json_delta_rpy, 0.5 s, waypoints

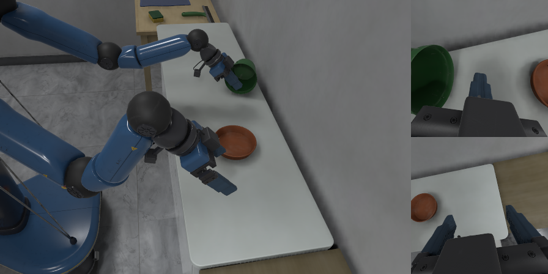R 667 -453 265, 64 0 -77, 0 -100 0, 94. L 851 61 96, 66 -27 -70, -42 -90 -6, 0. Camera 529 -858 789, 16 68 -71, 98 -17 5

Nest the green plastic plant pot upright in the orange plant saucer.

{"left": {"position": {"x": -2.8, "y": 11.1, "z": 6.3}, "rotation": {"roll": 10.2, "pitch": -5.3, "yaw": -0.5}, "grip": 0.41}}
